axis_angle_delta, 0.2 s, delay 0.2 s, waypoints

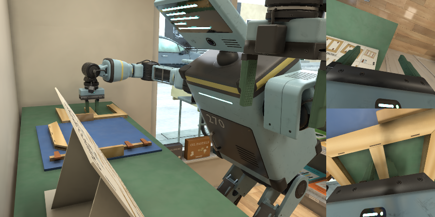R 426 -585 17, 0 0 -100, 100 -4 0, 32. L 434 440 295, 0 0 -100, 0 100 0, 110. Base. Camera 773 693 388, -49 -84 -25, -87 49 4

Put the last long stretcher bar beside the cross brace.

right position: 0.0 0.1 0.2; rotation: -0.18 0.05 0.98 0.5; gripper: 4.2
left position: 0.0 0.0 0.0
base: 0.0 0.1 0.0
